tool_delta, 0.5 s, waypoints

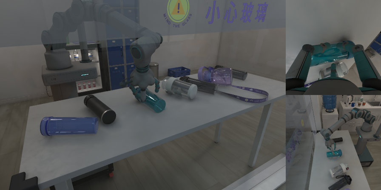R -9 368 823, -1 92 39, -6 -39 92, 70, tips 0 -22 179, 19 11 178, -79 46 179. Camera 434, -1 40 92, 100 2 0

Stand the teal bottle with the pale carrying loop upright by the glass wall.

R505508459500500500501t500501500i500500500m500500500
